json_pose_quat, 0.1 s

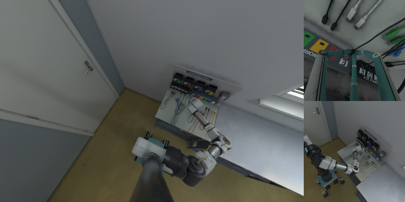R 723 -183 830, 58 9 -81, -11 99 4, 4, tips 0 -17 197, 2 2 199, -4 2 199. Base. Camera 38 16 1933, 38 18 -91, 41 -91 -1
{"arm": {"position": [0.723, -0.183, 0.830], "rotation": [0.307, -0.047, 0.950, 0.034], "gripper": 0.004, "thumb": [0.000, -0.017, 0.197], "index": [0.002, 0.002, 0.199], "middle": [-0.004, 0.002, 0.199]}, "base": [0.000, 0.000, 0.000]}

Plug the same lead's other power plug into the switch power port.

{"arm": {"position": [0.745, -0.183, 0.830], "rotation": [0.303, -0.044, 0.951, 0.045], "gripper": 0.055, "thumb": [0.000, 0.012, 0.186], "index": [-0.039, -0.023, 0.171], "middle": [0.038, -0.022, 0.171]}}
